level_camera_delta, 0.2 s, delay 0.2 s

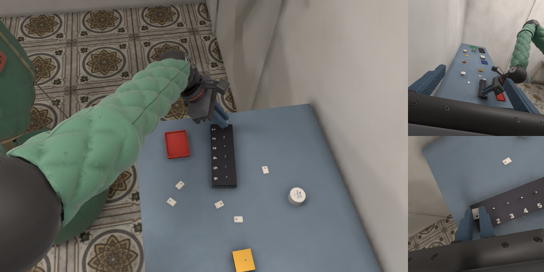R 83 723 496, 59 80 -8, -14 0 -99, 13. L 154 466 766, 11 7 -99, -99 3 -11, 110. Camera 778, 4 85 52, 100 -5 0

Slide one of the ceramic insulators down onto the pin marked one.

R500503501500499500487 L500500500500500500500
